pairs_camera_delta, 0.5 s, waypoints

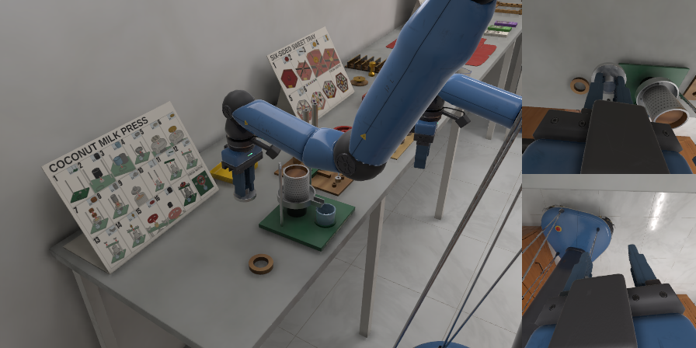R 441 -45 1262, 5 84 54, 41 -51 76, 61. L -41 35 1152, 3 83 56, 66 -44 62, 21. Base. Camera 788, -6 -84 -54

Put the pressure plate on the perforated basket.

R: position x=+0 y=+0 z=+0 | L: position x=+85 y=-76 z=+18 rotation rx=-0.1 ry=+1.0 rz=+0.4 grip=-11 | base forward=+0 left=+0 turn_left=+0.0
